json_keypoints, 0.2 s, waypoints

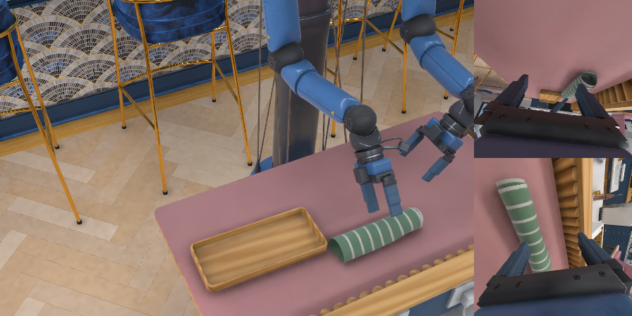R 629 -151 112, 67 2 -74, 74 2 67, 94. L 513 23 91, 2 -64 -77, 100 3 0, 94. Base. Camera 1365 -815 1201, -67 26 -70, 37 93 -1
{"right": {"points": [549.1, -153.4, 200.8, 587.1, -152.0, 73.5, 671.6, -149.7, 149.7]}, "left": {"points": [510.7, 100.1, 183.5, 570.2, 25.1, 91.5, 456.5, 21.6, 91.1]}, "base": [0.0, 0.0, 0.000]}

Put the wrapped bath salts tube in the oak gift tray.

{"right": {"points": [559.6, -151.7, 205.2, 578.2, -151.7, 74.4, 671.3, -148.7, 134.5]}, "left": {"points": [510.5, 100.3, 183.5, 570.0, 25.4, 91.5, 456.4, 21.8, 91.1]}, "base": [0.0, 0.1, 0.000]}
